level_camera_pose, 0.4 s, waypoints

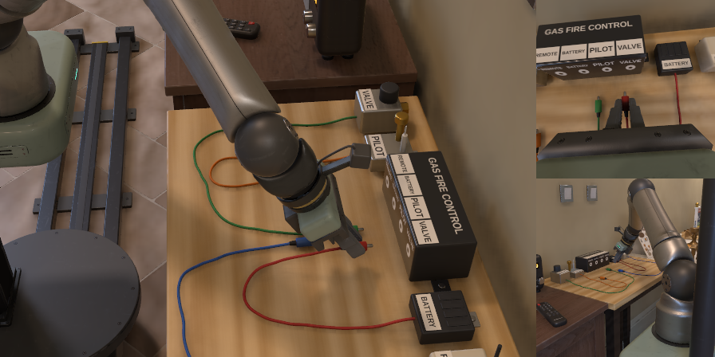R 117 791 717, 53 84 5, 10 0 -100, 12. Base. Camera 838, 0 68 73, 100 0 0
R529698429553584505510500400012 B500500500

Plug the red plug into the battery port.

R531696445553584505510500400000
